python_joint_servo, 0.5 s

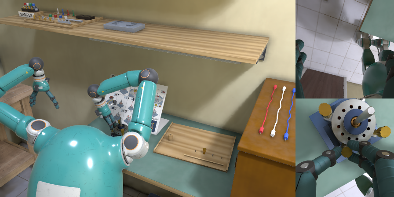R joints 158 40 -99 115 -60 84 48, 365 -20 981, 15 -27 -95, -67 -73 10, 7, tips 0 -12 146, 12 12 146, -12 12 146. L joints 125 109 -53 121 -51 116 -37, 320 341 1095, 0 0 -100, 0 -100 0, 126, tips 0 75 145, 12 -74 147, -12 -74 147. Torso joints 376. Camera -834 -500 1815, 86 20 -46, 22 -98 0
right.servo_j([2.753, 0.691, -1.720, 1.999, -1.051, 1.463, 0.840])
right.gripper.move(0.007)
right.move_thumb(0.000, -0.012, 0.146)
right.move_index(0.012, 0.012, 0.146)
right.move_middle(-0.012, 0.012, 0.146)
left.servo_j([2.175, 1.899, -0.932, 2.117, -0.891, 2.017, -0.647])
left.gripper.move(0.126)
left.move_thumb(0.000, 0.075, 0.145)
left.move_index(0.012, -0.074, 0.147)
left.move_middle(-0.012, -0.074, 0.147)
torso.move(0.376)

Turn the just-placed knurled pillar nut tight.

right.servo_j([2.789, 0.687, -1.758, 2.002, -1.035, 1.434, 1.964])
right.gripper.move(0.000)
right.move_thumb(0.000, -0.003, 0.142)
right.move_index(0.012, 0.007, 0.144)
right.move_middle(-0.012, 0.007, 0.145)
left.servo_j([2.175, 1.899, -0.932, 2.116, -0.892, 2.018, -0.648])
